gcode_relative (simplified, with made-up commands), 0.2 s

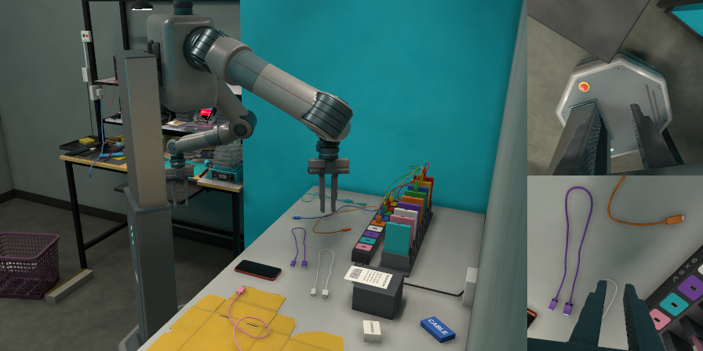R 397 -391 949, -7 -18 -98, 94 -35 0, 23. L 85 328 736, -4 -23 -97, 99 -16 0, 40. Base. Camera -393 -1644 1605, 38 86 -35, 91 -41 0

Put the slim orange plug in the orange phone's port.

T1 G91 G1 X8.1 Y-1.5 Z7.4 A-1.5 B0.2 C16.0 S23.2
